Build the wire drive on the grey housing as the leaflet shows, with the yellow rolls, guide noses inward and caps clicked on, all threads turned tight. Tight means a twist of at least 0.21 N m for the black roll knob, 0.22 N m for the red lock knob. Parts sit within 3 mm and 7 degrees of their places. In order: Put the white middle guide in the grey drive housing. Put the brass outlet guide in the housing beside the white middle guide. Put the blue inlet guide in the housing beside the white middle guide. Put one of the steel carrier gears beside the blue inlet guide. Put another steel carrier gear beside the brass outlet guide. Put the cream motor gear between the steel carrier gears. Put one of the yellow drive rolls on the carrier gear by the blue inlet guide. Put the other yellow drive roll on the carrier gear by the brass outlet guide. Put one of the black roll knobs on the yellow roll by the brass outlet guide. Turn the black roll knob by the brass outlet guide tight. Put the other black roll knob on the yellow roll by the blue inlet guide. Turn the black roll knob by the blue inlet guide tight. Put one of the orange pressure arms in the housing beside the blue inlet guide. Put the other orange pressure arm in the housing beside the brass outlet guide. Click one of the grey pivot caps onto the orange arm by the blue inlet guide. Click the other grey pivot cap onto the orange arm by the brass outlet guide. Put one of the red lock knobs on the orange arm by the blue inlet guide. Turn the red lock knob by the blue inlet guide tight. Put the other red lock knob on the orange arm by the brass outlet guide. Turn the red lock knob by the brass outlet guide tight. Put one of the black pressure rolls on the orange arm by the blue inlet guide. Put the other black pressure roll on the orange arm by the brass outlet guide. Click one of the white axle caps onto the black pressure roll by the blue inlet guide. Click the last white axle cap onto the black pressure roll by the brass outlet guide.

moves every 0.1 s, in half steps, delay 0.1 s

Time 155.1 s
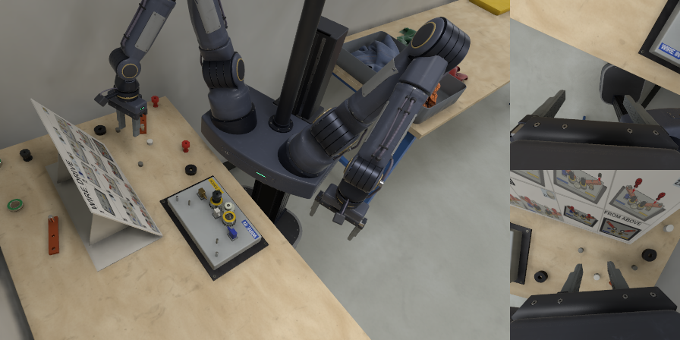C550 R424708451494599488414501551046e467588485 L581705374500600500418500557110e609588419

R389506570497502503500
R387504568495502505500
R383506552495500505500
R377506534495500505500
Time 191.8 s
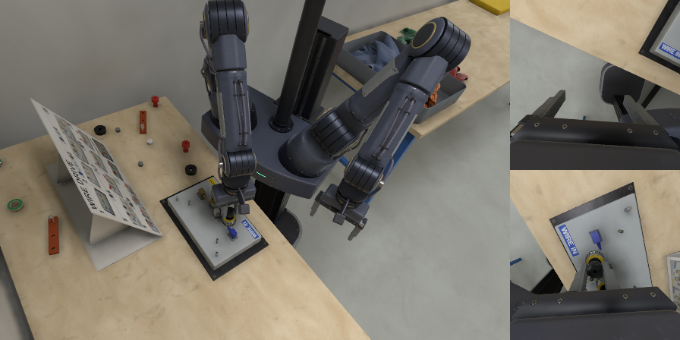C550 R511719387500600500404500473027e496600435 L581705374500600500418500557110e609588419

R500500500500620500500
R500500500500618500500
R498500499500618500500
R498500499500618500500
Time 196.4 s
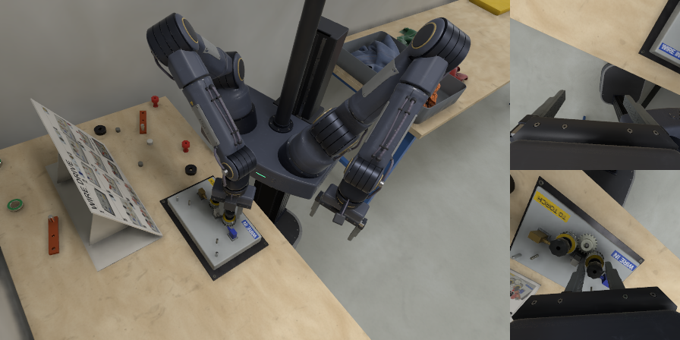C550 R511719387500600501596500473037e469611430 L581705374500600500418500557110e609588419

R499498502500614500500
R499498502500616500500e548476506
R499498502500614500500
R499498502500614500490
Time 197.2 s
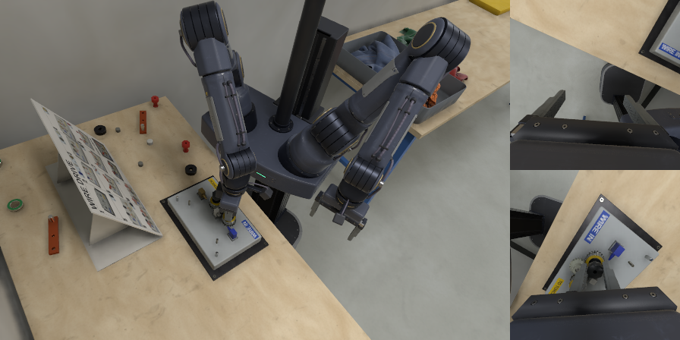C550 R511719387500600500469500405027e486602433 L581705374500600500418500557110e609588419

R500498500500614500500
R500498500500616500500
R500498500500612500500
R500498500500590500500
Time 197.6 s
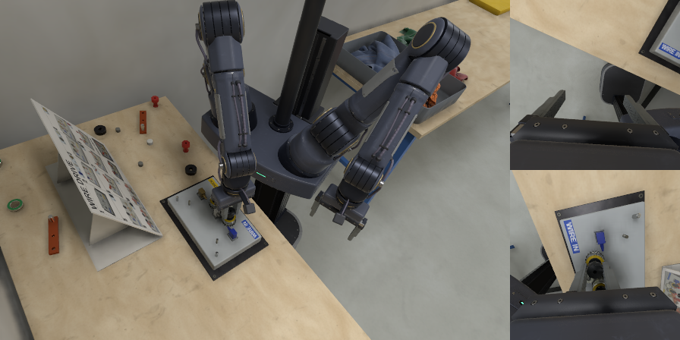C550 R511719387500600500409500458027e495600434 L581705374500600500418500557110e609588419

R500498500500564500500
R500498500500550500500
R500498500500548500500
R500498500499548502500
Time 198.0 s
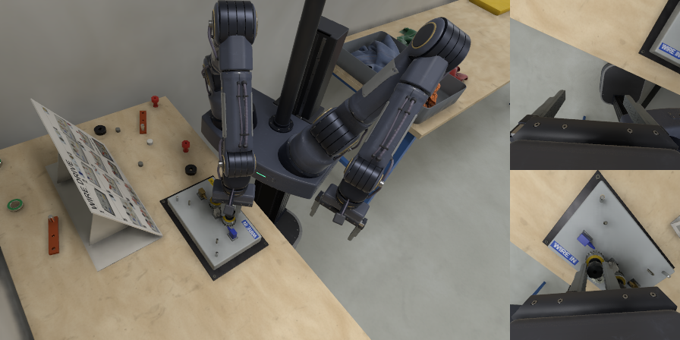C550 R511719387500600500401500510027e501600435 L581705374500600500418500557110e609588419

R500498500499548502500
R500498500500548500500
R500498500500548500500
R500498500500548500500e530502504
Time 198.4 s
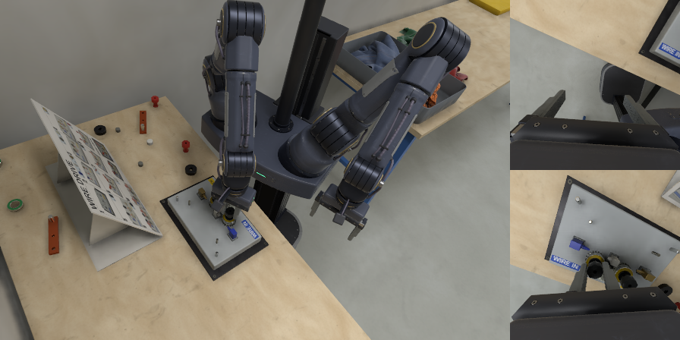C550 R511719387500600500410500543027e505600436 L581705374500600500418500557110e609588419

R498498499500548500500
R498498499500548500500
R498498499499546502500
R498498499499536502500
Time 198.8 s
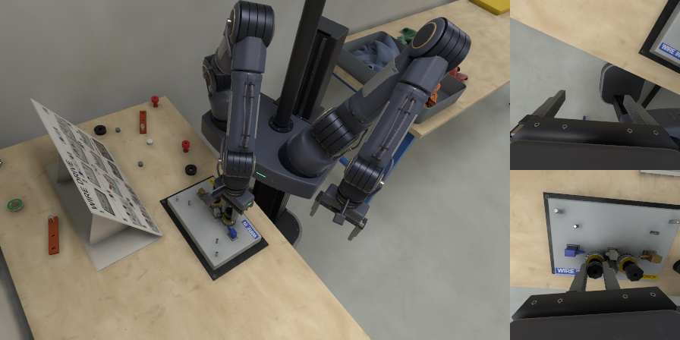C550 R511719387500600500430500571027e511600436 L581705374500600500418500557110e609588419

R498498499499526502500
R499498502500496500500
hold
hold
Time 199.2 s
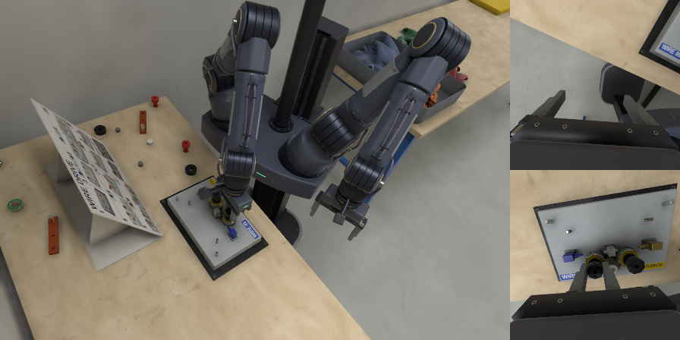C550 R511719387500600500442500582027e513600437 L581705374500600500418500557110e609588419

hold
hold
R499498502500510500500
R499498502500524500500
R499498502500532500500
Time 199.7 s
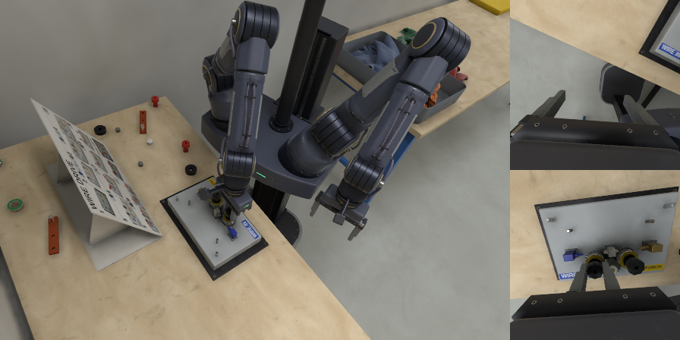C550 R511719387500600500443500582027e513600437 L581705374500600500418500557110e609588419

R499498502500532500500
R499498502500522500500
hold
hold
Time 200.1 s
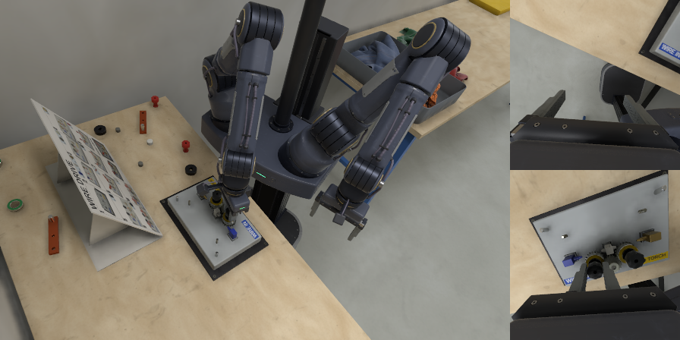C550 R511719387500600501458500591027e515601437 L581705374500600500418500557110e609588419

R501498502500502500510
R501498502500502500509
hold
hold
R499498504
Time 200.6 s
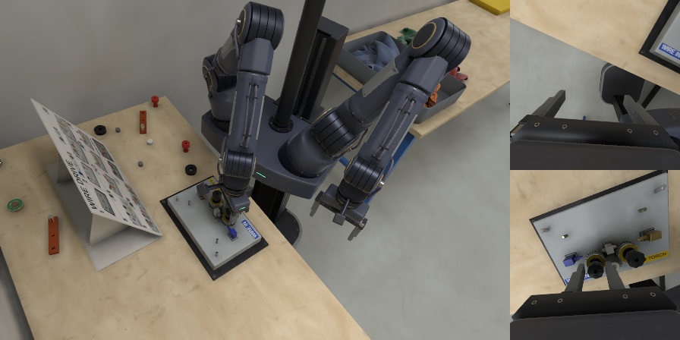C550 R511719386500600500459500591037e515601437 L581705374500600500418500557110e609588419

R497484503
R497464503500498500506
R491442504500490500500
R480432505500476500500
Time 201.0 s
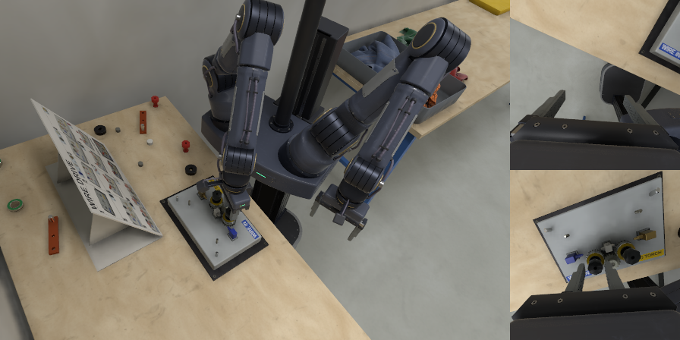C550 R511714386500600501458500591037e515599439 L581705374500600500418500557110e609588419

R459442506500454500500
R442464508500434500500
R430474507500420500500
R428474506500416500500
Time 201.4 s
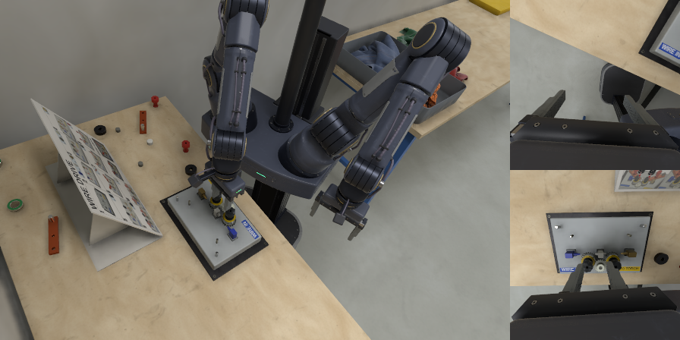C550 R502704387500600500428500570042e506594445 L581705374500600500418500557110e609588419

R430474507500418500500
R430476507500418500500
R432476507500420500500
R434476508500422500500
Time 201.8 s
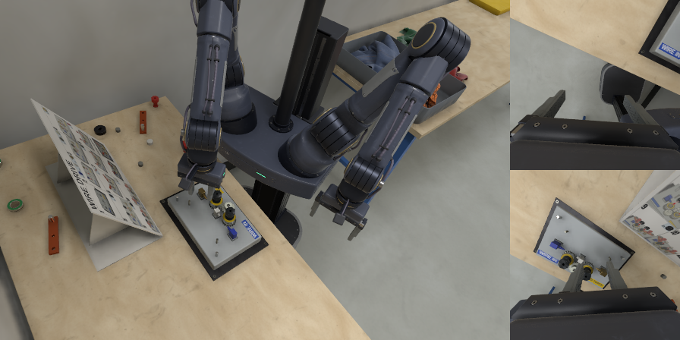C550 R487699388500600501402500518042e491591449 L581705374500600500418500557110e609588419

R443480506498432499500
R453484506498444499500e469498515
R469488506499462502500e485500511
R482492506499476502500e490500506
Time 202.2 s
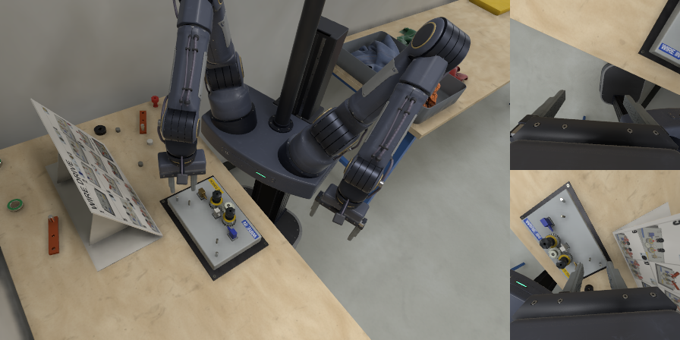C550 R476696389500600500404500474042e480591453 L581705374500600500418500557110e609588419

R491496502500488500500
hold
hold
hold
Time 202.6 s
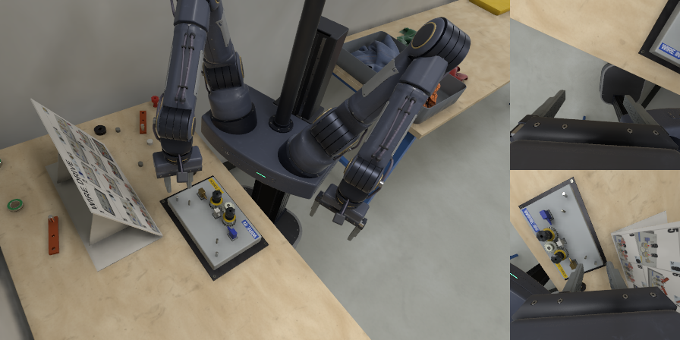C550 R474695389500600500406500466042e479591453 L581705374500600500418500557110e609588419

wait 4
R499498504 B500500501
R498498506500502500500 B500500502
R497498505 B500500503
R497500505 B500500503
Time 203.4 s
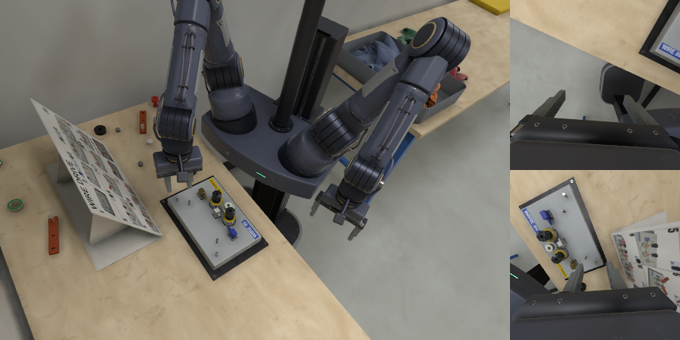C550 R475695389500600500406500467042e479591453 L581705374500600500417500557110e609588419

R497500505 B500500504
R496500507500502500500 B500499505
R494498507 B500499505
R494498509500502500500 B500499505
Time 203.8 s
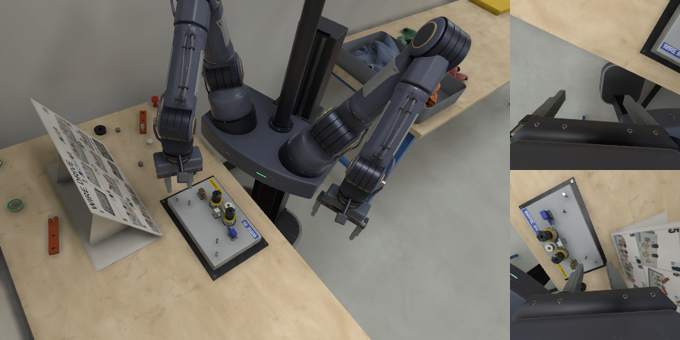C550 R475695389500600500406500466042e479591453 L582705375500600500417500556110e610588420

R494498509500502500500 B499500506
R494498509500504500500 B499500507
R494498509 B500500507
R492500508500504500500 B500499507
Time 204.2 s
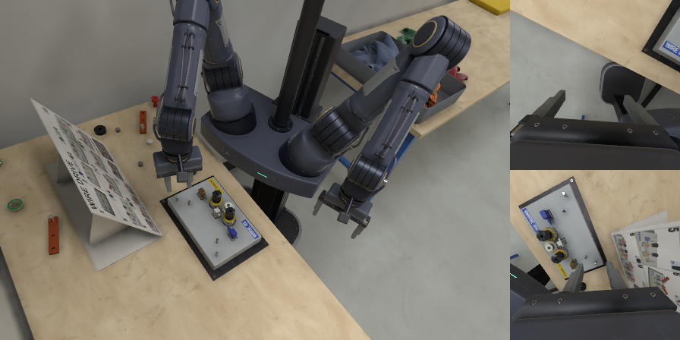C550 R475695390500600500406500467042e479591453 L584705376500600500416500554110e611588421

R490500508 B500499507
R491498510500504500500 B500499508
R491498510 B500500509
R491500510499504502500 B499500509
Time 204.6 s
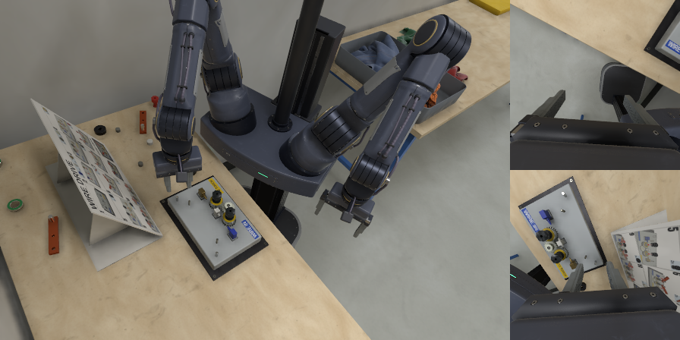C550 R474695389500600500406500467042e478590453 L585705377500600500415500552110e611588423

R491500510 B499499509
R491498512500504500500 B500499509
R489498512 B500499509
R489500510500504500500 B500499509
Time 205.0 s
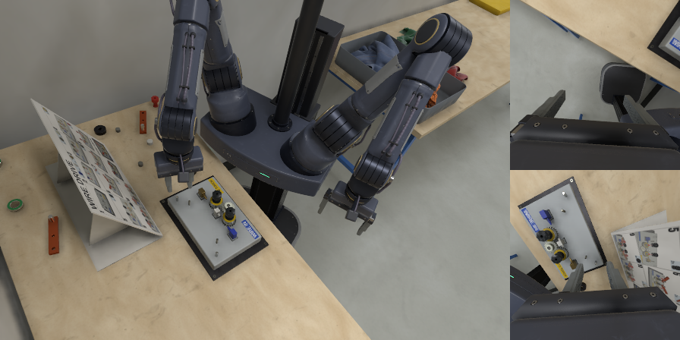C550 R475695390500600500406500467042e478590453 L588705378500600500413500550110e612588425

R491500510500504500500 B500499510
R491498512500504500500 B500500510
R489498512500504500500 B499500509
R491498512500504500500 B499499509
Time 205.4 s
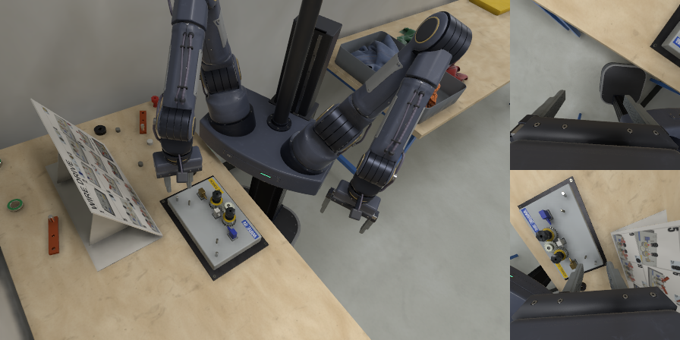C550 R474695389500600500406500467042e477590452 L590705379500600500412500548110e613588427

R491498512498504499500 B500499509
R489498510498504499500 B500499509
R490500508500504500500 B500499509
R491500510 B500499509
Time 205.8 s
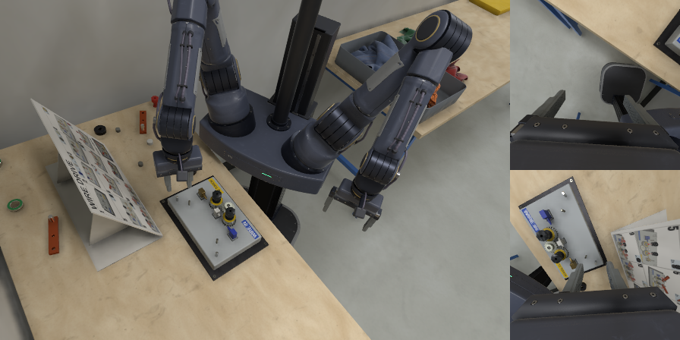C550 R474695390500600500406500467042e477589453 L592705381500600500411500546110e614588429

R491498510500502500500 B500500509
R491498510500504500500 B500500508
R492498508 B500500508
R492500508500504500500 B499499507
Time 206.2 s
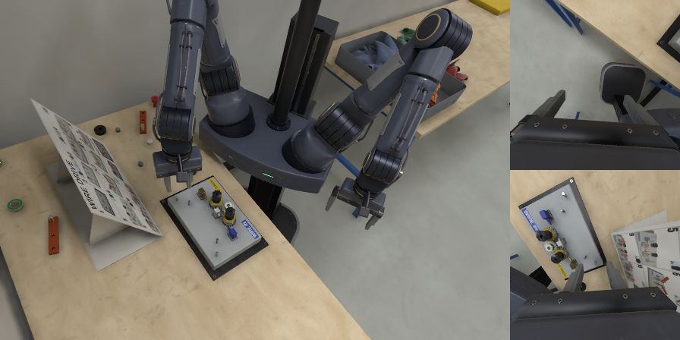C550 R474695389500600500406500467042e476589452 L594705382500600500410500543110e615588430

R494500509 B499499507
R493498511 B500499506
R494498509500502500500 B500500506
R495500505 B500500505
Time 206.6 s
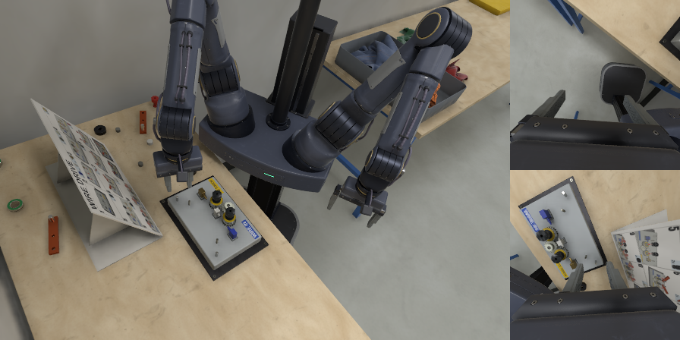C550 R474695390500600500406500467042e476589452 L596704384500600500409500541110e616588432

R497500505500502500500 B500500505
R496498507 B500499504
R494498507500502500500 B500500504
B500500503
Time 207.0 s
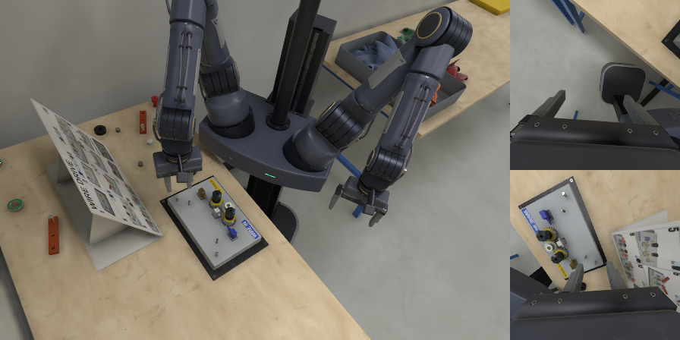C550 R474695389500600500406500467042e476589451 L597705384500600500408500540110e616588433

B500500503
R499498504
hold
hold
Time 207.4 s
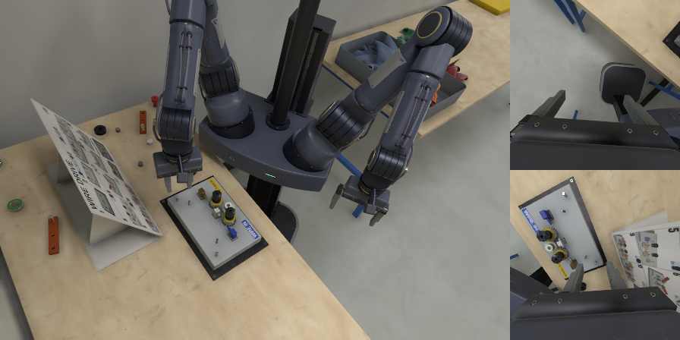C550 R475695389500600500406500466042e476588451 L598705385500600500408500539110e617588434

R499500504498502501500 B500500501
R497500503 B500500503
R496498507500502500500 B500500505
R494498509 B500499506
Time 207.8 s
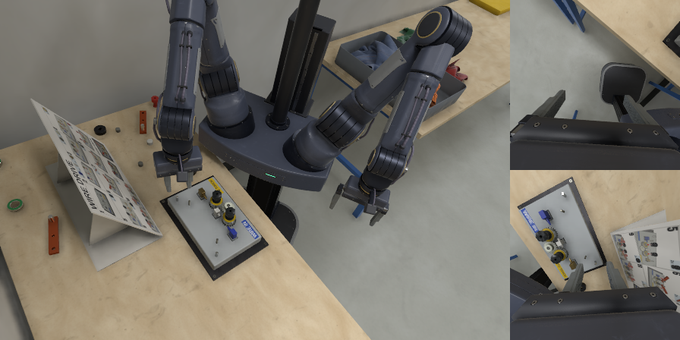C550 R474695389500600499406499467042e476588452 L598705385500600500408500539110e617588434

R491498510500504500500 B499499508
R489500512500504500500 B499499509
R488498513500506500500 B500499511
R486498513500506500500 B500499513
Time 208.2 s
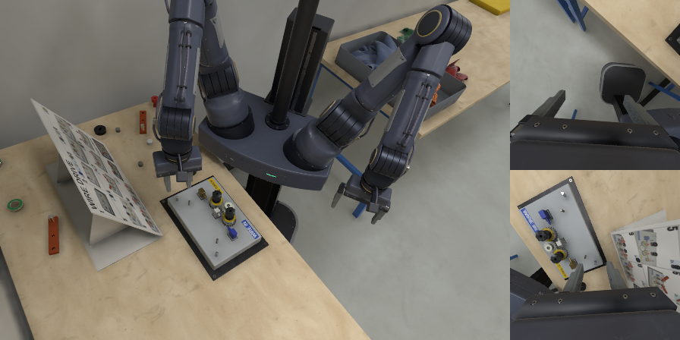C550 R474695390500600500406500467042e475588452 L600705386500600500407500537110e617588436

R484500514500506500500 B500499515
R483500518500506500500 B499499516
R480498520500506500500 B499499518
R478498519500508500500 B499499519
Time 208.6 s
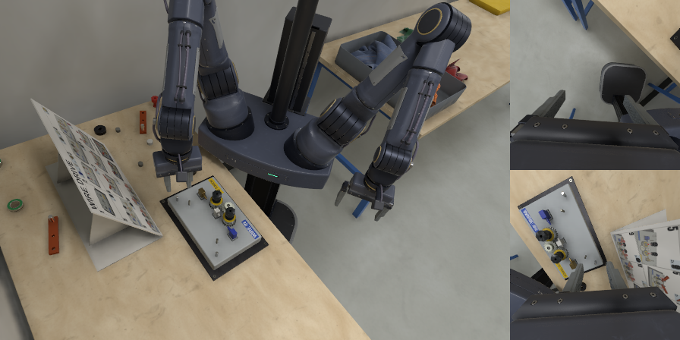C550 R474695390500600500406500467042e475588451 L603705389500600500406500533110e618588439

R478498519500508500500 B500498520
R478500521500508500500 B500498521
R477500523500508500500 B499498522
R476498523500510500500 B499499522
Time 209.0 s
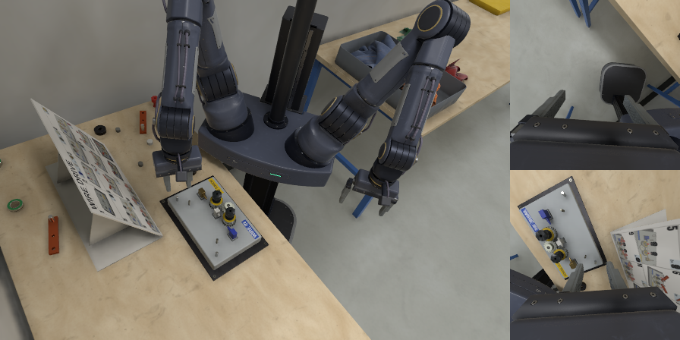C550 R474695390500600500406500467042e473587451 L607705393500600500404500528110e620588444

R475498524500510500500 B499498524
R475500524500510500500 B499498525
R475500524500510500500 B499498525
R473498526500512500500 B500498526
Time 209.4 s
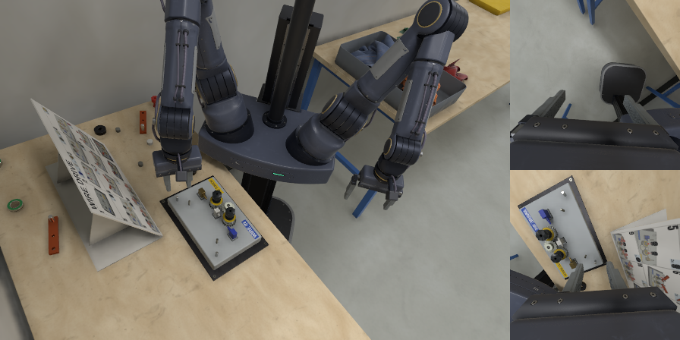C550 R474695390500600500406500467042e472587451 L612705398500600500402500521110e621588449

R473498526500510500500 B500498526
R473500526500510500500 B499498526
R473500526500510500500 B499498526
R475498526499510502500 B499498526
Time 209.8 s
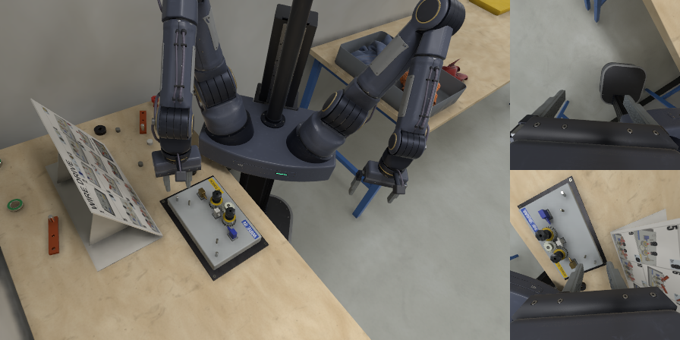C550 R474695390500600500406500467042e471586450 L616705403500600500401500514110e622588455

R473498524499510502500 B499498525
R475500524500510500500 B499498524
R473498524500510500500 B499498524
R475500524500510500500 B500498524
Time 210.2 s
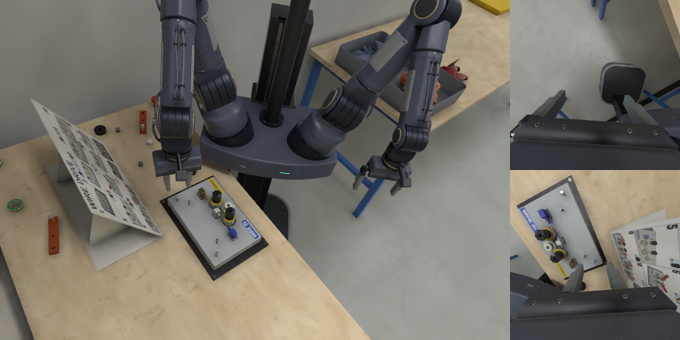C550 R474695390500600500405500467042e469586450 L621705409500600500400500507110e622588462

R476500523500510500500 B500498524
R476500521500510500500 B499499523
R478498521500508500500 B499499521
R480498522500508500500 B499499520
